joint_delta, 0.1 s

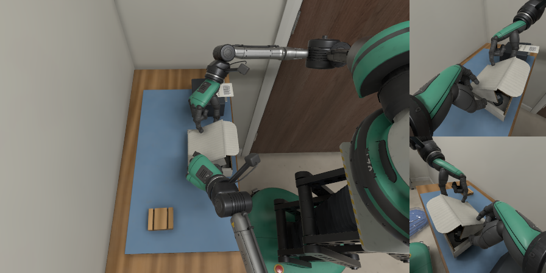R joints 14 49 -9 103 94 -67 -22, 444 -207 98, -18 46 -87, 75 63 18, 26, tips 15 19 125, 15 76 126, 6 44 74, -10 40 66, -21 39 60. L joints 71 39 -89 110 49 -33 60, 438 -76 96, -12 -47 -88, -84 51 -16, 26, tips 16 -18 124, 15 -75 125, 6 -43 74, -10 -40 66, -21 -39 60. Torso joints 312. Base. Camera 437 240 799, 2 -50 -87, -100 -6 1

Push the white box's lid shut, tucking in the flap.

R502520513523502491529509t500493500i500505500m499500500r500500501l500500500 L500500500501499499501499t500500500i500500500m500500499l500500500 B500500500
